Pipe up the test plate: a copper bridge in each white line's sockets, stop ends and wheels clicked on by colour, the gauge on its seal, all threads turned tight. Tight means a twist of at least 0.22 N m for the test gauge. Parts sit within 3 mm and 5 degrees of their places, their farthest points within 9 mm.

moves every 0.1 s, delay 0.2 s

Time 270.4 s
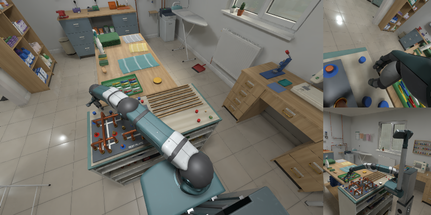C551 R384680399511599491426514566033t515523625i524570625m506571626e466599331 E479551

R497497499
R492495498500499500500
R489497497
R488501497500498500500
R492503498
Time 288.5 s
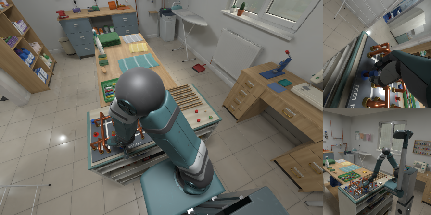C551 R436677324509596527401506510015t515531624i524561625m506560625e489541296 E479551

R500500500
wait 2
R501501500
R501502500
R500503501
R500504501
R501504500
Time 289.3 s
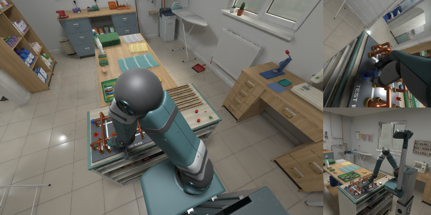C551 R436678324509596527401506510015t515531624i524561625m506560625e488542297 E479551

R501503500500500500500t503516495
R500503500
R499503501
R499503500
R500503499
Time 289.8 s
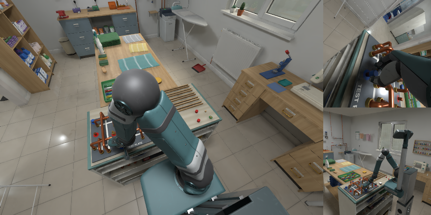C551 R436680324509596527401506510015t515531624i524562625m506560625e486543298 E479551

R500504499
R501505499
R501505500
R501505501
hold
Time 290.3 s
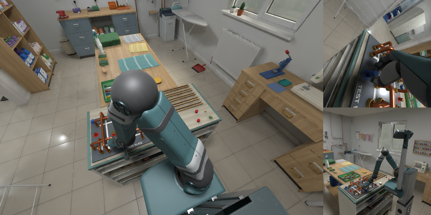C551 R436681324508596527401506510014t515531624i524561625m506560625e485544298 E479551

R500505500t502517495m500494498
hold
hold
R500503500t502521493i498490497m499491497
R500504500t504535484i497483493m499484492
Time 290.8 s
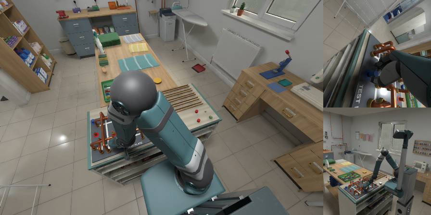C551 R436681325509596527401506510015t515531624i524561625m506560625e485544298 E479551

R500505500t506545475i496477490m499479489
R500507500
R500509500t507544475m499479489
R499510501i492483492m501478488
R499512501i491485493
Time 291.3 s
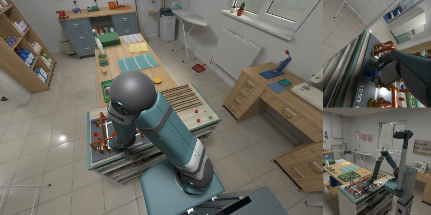C551 R436682325509596527401506510011t514533624i527558624m504559625e484545299 E479551

R499514500
R499514501t509543475i494482491
R499511503
hold
hold
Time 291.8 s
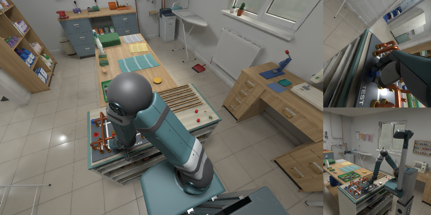C551 R436684324508596527401506510012t511533624i524557624m507562626e482546300 E479551

hold
R500508502t505524491i497492497m498487495
R500505502t500501500i500500501m500499500
R499503502t500498500i500502500m500502500
R500501502t500496500i500504500m501504500
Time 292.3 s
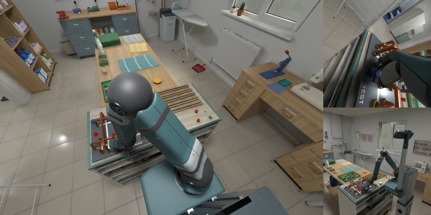C551 R436684325508596527401505510011t511533624i526556623m507562626e482546300 E479551

R500500502t501492499i501510500m500508499
R499497502t503493500i500513501m500508499
R500492501t503496501i498511502m499504500
R500485500t502500501i497503501m499500500
R500474501499501500500t502501500
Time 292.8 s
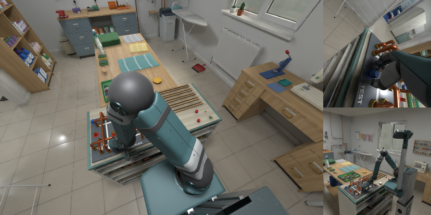C551 R436683324509596527401506510031t513523624i527568624m507571625e483546299 E479551

R500462503498503501500
R497452512497508502500t501501500m500499500
R493448524496512503500t500493500i500507500m500507500
R486458541495516503500t500491500i500509500m500509500
R481474555495518503500
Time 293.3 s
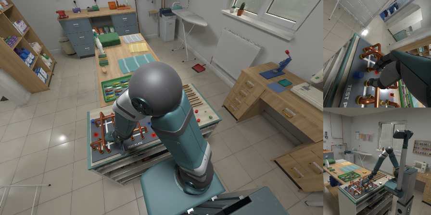C551 R435664328509597523402504518031t515524624i524570625m506570625e496537293 E479551

R479492564495518503500
R479504566496516503500
R480510567497515503500
R480513567498514503500
R480514566498513503500
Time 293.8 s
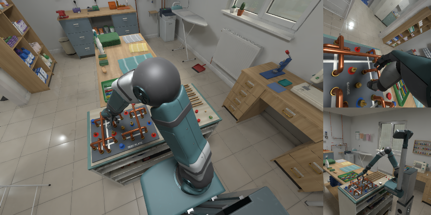C551 R425656357509599511412502547048t515516624i524578625m506578625e497539300 E479551

R480515565498512503500
R480518564498512504500
R481522562498512504500
R483527555498511504500
R486531545498509504500
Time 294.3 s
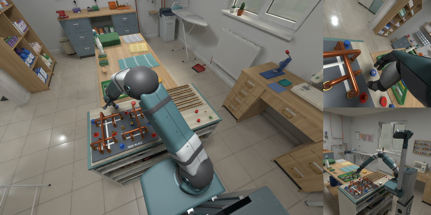C551 R415663388506600504424502564048t515515624i524578625m506578625e485555320 E479551

R492530528499506503500
R496525514500504503500
R499517505
R500510502500501501500
hold
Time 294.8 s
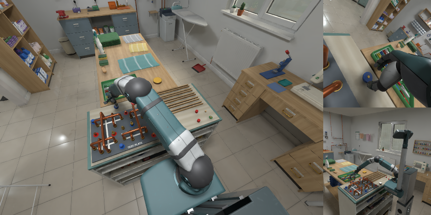C551 R409677407500600500434500575048t515515624i524578625m506578625e479575333 E479551

hold
hold
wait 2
R500504500
R500508500
R500512500
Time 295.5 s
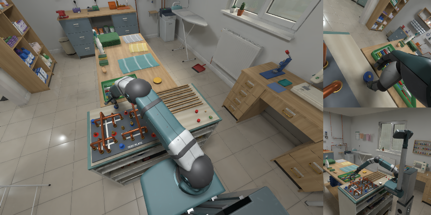C551 R409679408500600500435500576048t515515624i524578625m506578625e479577333 E479551

R500513500t500506500i500495500m500495500
R500513500
R500513500m500495500
R500510500t500503500i500496500m500495500
R500505500t500503500i500496500m500495500
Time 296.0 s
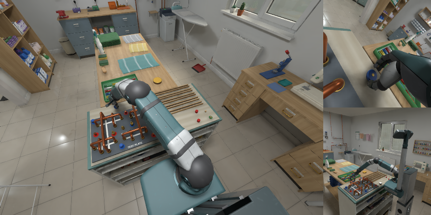C551 R409685408500600500435500576040t515520624i524575625m506575625e477580335 E479551

R500502500t500503500m500495500
Rt500498500i500496500m500501500
Rm500501500
R500500500t500501500i500501500m500499500
R500494500t501509499i499500500m500495499
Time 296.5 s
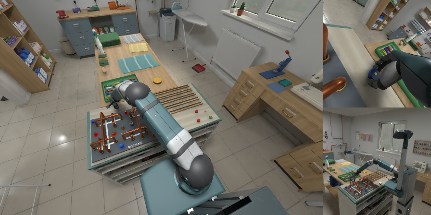C551 R409688408500600500434500576034t515521624i524570625m506570625e477582335 E479551

R500485500t501510499i499498500m500495499
R502471499t500507499
R504459495t500507499i500496499m500495498
R515453484t500509498m500494498
R526454471t500510498i500496499
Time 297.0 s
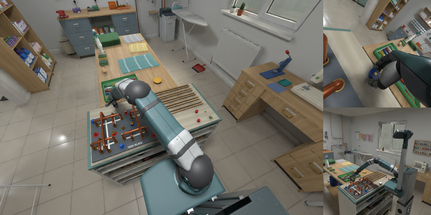C551 R409681407500600500435500576032t515523624i524570625m506570625e478578334 E479551

R537467460t500511498i499496499m500494498
R544483452t500512497i499495499m500493498
R548497449t501514497i499494499m500492498
R548505448
R545511451
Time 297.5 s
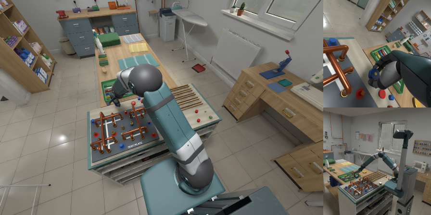C551 R424663391500600501435499576031t515523624i524569625m506569625e489553321 E479551

R540514457
R529517469
R519517480
R509514490
R503509497
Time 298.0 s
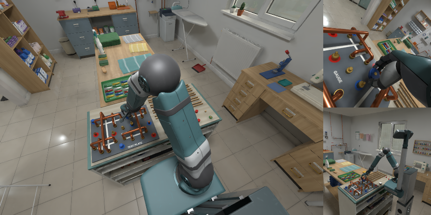C551 R445668368500600501435499576031t515523624i524569625m506569625e498542311 E479551

hold
R501501500
hold
hold
hold
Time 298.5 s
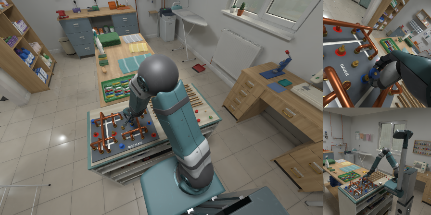C551 R447672365500600500435500576031t515523624i524569625m506569625e498543312 E479551

R500501500
R500503501
R500504501500501500500
R500504500
R500503500
R500503500
R500503501
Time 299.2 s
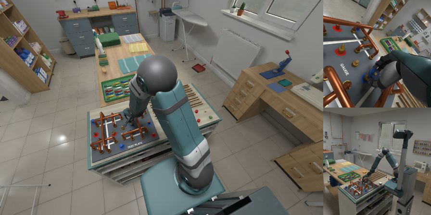C551 R447674365500600500435500576031t515523624i524569625m506569625e497544313 E479551

R500504501500500500500
R500503500
R499503499
R500502499
R501502499
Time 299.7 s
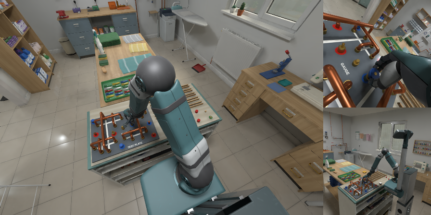C551 R447675365500600500435500576031t515523624i524569625m506569625e496545314 E479551

R501502500
hold
hold
Rt500510498i500495499m500494498
R500500500500499500500t500504499i500498499m500498499
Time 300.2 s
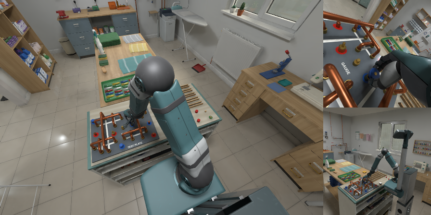C551 R447676365500600500435500576031t515523624i524569625m506569625e495546315 E479551

Rt500499500i500501500m500501500
R500500500500500500500t500497500i500504500m500503500
R500497500t500495500i500505500m500505500
R500494500t500493500i500507500m500509500
R500491500t500496500m500506500
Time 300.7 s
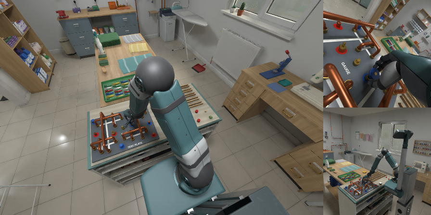C551 R447676365500600500435500576036t515521624i524572625m506571625e495545314 E479551

R500489501t500508500i500494500m500492500
R499491502t500513500i500488500m500488500
R498493503t500513500i500488500m500487499
R497497504t500502500i499500500m500498499
R496499505t501506499i499498500m500496499
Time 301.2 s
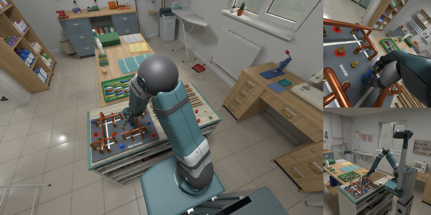C551 R447672366500600500435500576027t515526624i524568625m506568626e497543312 E479551

R496502504t500499500i500499500m500499500
R497503503t500505498i500495499m500496499
Rt500502501i500497500m500498501
Rt500503500i500499500m500499500
Rt500500501i500499501m500500501
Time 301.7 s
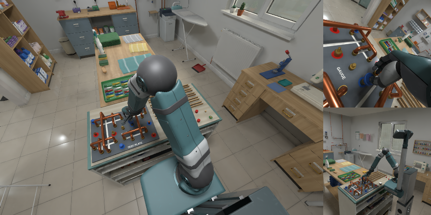C551 R445672367500600500435500576017t515531623i524563625m506563624e497544313 E479551

Rt500503499i500498499m500498499
Rt500499500i500499500m499500500
R500502500m500501500
R500504500m500501501
R500507500
R500508500
R501512500
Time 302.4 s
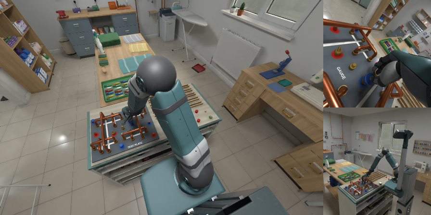C551 R445673367500600500435500576016t515532624i524562625m506562625e496545313 E479551

R500515500t500500501
R501516500
R501518501
R501519501
Rt500499502
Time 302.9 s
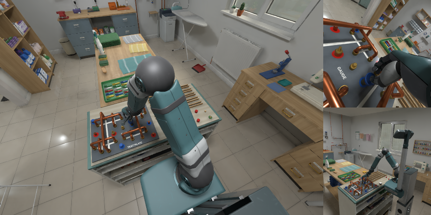C551 R444673368500600500435500576015t515532624i524562625m506562626e495545315 E479551

Rt500498502
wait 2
R501513501t500494502i500503500m500502500
R501505501
R501490502t501493501i500502500
R503475505501501501500t501493501
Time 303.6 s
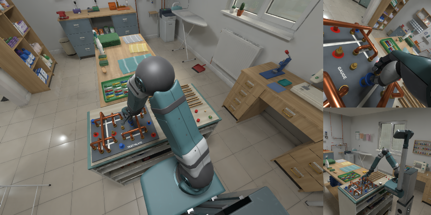C551 R444673368500600499435501576015t515533624i524563625m506563626e495545315 E479551

R504465522501504501500t500499499
R505467542501507500500t500498499i500504500m500504500
R506478559500508500500t500497499i500506500m500506500
R508489568500509500500
R509496570500509500500
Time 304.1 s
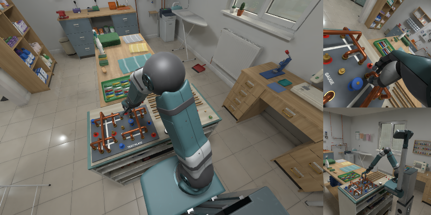C551 R446661377500600500439500579024t515527625i524566625m506565626e501541311 E479551

R509501571501508500500
R509510570501508500500
R509520566501507500500
R507532554501505500500
R506541540501504500500
